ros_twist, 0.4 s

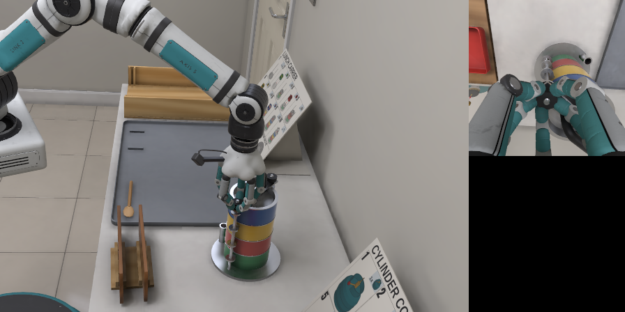R 514 -420 219, -1 0 -100, 96 29 0, 20, tips 0 -17 146, 17 -3 146, 7 17 146, -16 10 146, -16 -8 146. Base. Camera -69 -1286 997, 46 71 -53, 87 -49 9

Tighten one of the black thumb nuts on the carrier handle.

twist: {linear: {x: 0.002, y: 0.002, z: 0.001}, angular: {x: 0.00, y: 0.00, z: -0.02}}
gripper: {position: 0.021}
thumb: {thumb_x: 0.000, thumb_y: -0.069, thumb_z: 0.046}
index: {index_x: 0.083, index_y: -0.039, index_z: 0.073}
middle: {middle_x: 0.051, middle_y: 0.077, middle_z: 0.075}
ring: {ring_x: -0.068, ring_y: 0.063, ring_z: 0.071}
little: {little_x: -0.092, little_y: -0.020, little_z: 0.075}
cmd_vel: {linear: {x: 0.000, y: 0.000}, angular: {z: 0.000}}
